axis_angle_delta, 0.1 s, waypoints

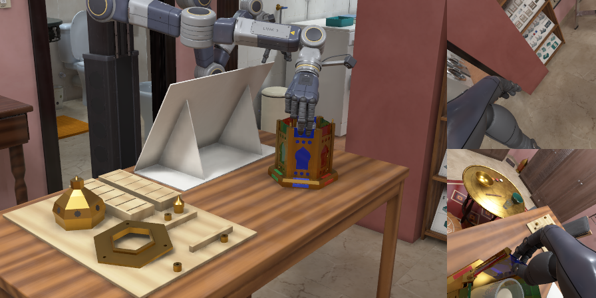R 695 -193 150, -3 -11 -99, 32 -94 9, 2, tips 16 39 124, 25 55 126, 7 56 125, -10 43 56, -22 42 51. L 243 549 171, 0 0 -100, -50 -86 0, 96, tips 15 12 123, 21 -106 124, 4 -106 125, -13 -107 122, -28 -104 102. Base. Camera 1216 -1415 553, -50 80 -33, 85 53 1

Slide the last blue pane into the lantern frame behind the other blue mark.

right position: 0.1 0.1 0.0; rotation: 0.22 -0.23 -0.95 0.5; gripper: 0.8; thumb: 0.0 -0.4 0.0; index: 0.0 0.5 0.0; middle: 0.0 0.5 0.0; ring: 0.0 -0.1 0.0; little: 0.1 -0.1 0.1
left position: 0.0 0.0 0.0; rotation: 0.71 0.15 -0.69 0.8
base: 0.0 0.0 0.0
